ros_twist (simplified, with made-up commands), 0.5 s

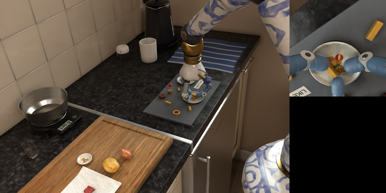R 370 -315 19, 0 1 -100, 100 7 0, 24, tips 0 -21 133, 16 9 131, -18 11 132. Base. Camera 361 619 659, 16 -81 -56, -99 -14 -9

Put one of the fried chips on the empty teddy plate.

twist: {linear: {x: 0.000, y: 0.000, z: -0.006}, angular: {x: 0.00, y: 0.00, z: 0.00}}
gripper: {position: 0.029}
thumb: {thumb_x: 0.000, thumb_y: -0.011, thumb_z: 0.003}
index: {index_x: 0.006, index_y: 0.004, index_z: 0.000}
middle: {middle_x: -0.008, middle_y: 0.008, middle_z: 0.003}
cmd_vel: {linear: {x: 0.000, y: 0.000}, angular: {z: 0.000}}
